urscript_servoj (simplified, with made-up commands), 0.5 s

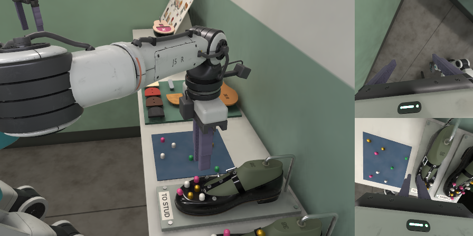R joints 35 107 -41 104 101 -82 37, 320 -549 86, 1 -2 -100, -56 -83 1, 21. L joints -43 123 35 78 116 -83 8, 484 471 139, 0 0 -100, 0 -100 0, 128. Torso joints 282. Camera -99 -832 522, 64 54 -55, 64 -76 0
right: servoj([0.6155, 1.8659, -0.7101, 1.8229, 1.7666, -1.4297, 0.6533])
right: rq_move(214)
left: servoj([-0.7520, 2.1554, 0.6063, 1.3620, 2.0276, -1.4439, 0.1375])
left: rq_move(0)
set_torso([0.282])

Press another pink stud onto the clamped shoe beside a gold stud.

right: servoj([0.7216, 1.2913, -0.4685, 1.7013, 1.3835, -1.8571, 0.9352])
left: servoj([-0.7528, 2.1546, 0.6063, 1.3616, 2.0280, -1.4430, 0.1365])
